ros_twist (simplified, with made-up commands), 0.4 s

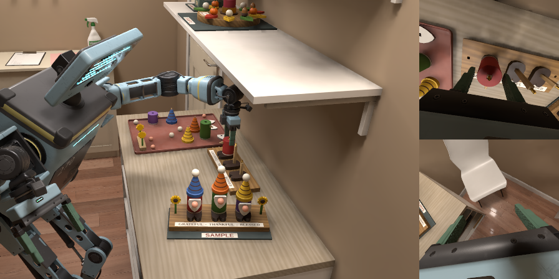R 368 -471 268, 55 -14 -82, -25 -97 0, 110. L 584 440 106, -1 0 -100, 49 -87 0, 61. Base. Camera 840 -1062 920, -20 86 -48, 97 25 5

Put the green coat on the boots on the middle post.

right_twist: {linear: {x: 0.000, y: 0.000, z: 0.000}, angular: {x: 0.00, y: 0.00, z: 0.00}}
right_gripper: {position: 0.110}
left_twist: {linear: {x: -0.081, y: 0.089, z: 0.102}, angular: {x: 0.00, y: 0.00, z: -0.51}}
left_gripper: {position: 0.067}
cmd_vel: {linear: {x: 0.000, y: 0.000}, angular: {z: 0.000}}
